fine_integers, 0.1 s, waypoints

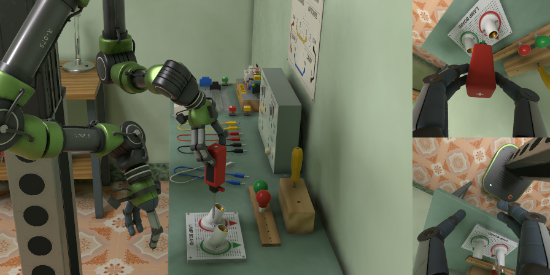R 160 -243 115, 0 0 -100, -57 82 0, 56, tips 0 -37 145, 12 36 146, -12 36 147. L 341 -69 236, 28 -27 -92, 68 73 -1, 35, tips 0 26 145, 12 -26 146, -12 -26 146. Base. Camera 227 -1395 906, 6 91 -42, 100 -6 1
16050,-24264,11532,9377,-29971,6,5573,0,-3699,14550,1151,3552,14640,-1151,3614,14651,34110,-6896,23639,10041,25747,-2204,3541,0,2617,14454,1151,-2631,14629,-1151,-2637,14635,0,0,0

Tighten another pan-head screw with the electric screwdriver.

16013,-24356,11498,9404,-29936,34,5678,0,-3744,14541,1151,3554,14610,-1151,3643,14673,34042,-6793,23055,10035,25742,-2179,2143,0,-402,13110,1152,-83,13719,-1151,-167,13810,-27,21,0
